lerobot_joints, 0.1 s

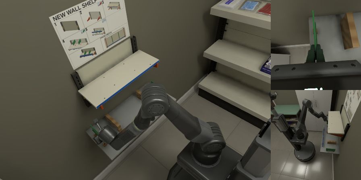R joints -49 45 93 -61 31 99, 558 370 860, 60 0 -80, 1 -100 0, 3. Torso joints 377. Base. Camera -109 535 1858, 56 -41 -72, -68 -72 -13
{"j1.pos": -48.8, "j2.pos": 44.5, "j3.pos": 92.7, "j4.pos": -61.0, "j5.pos": 30.9, "j6.pos": 99.2, "grip.pos": 3, "t1.pos": 377.0, "forward.pos": 0.0, "left.pos": 0.0, "turn_left.pos": 0.0}

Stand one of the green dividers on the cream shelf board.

{"j1.pos": -49.0, "j2.pos": 44.4, "j3.pos": 92.6, "j4.pos": -60.6, "j5.pos": 31.2, "j6.pos": 98.9, "grip.pos": 0, "t1.pos": 377.0, "forward.pos": 0.1, "left.pos": 0.0, "turn_left.pos": 0.0}
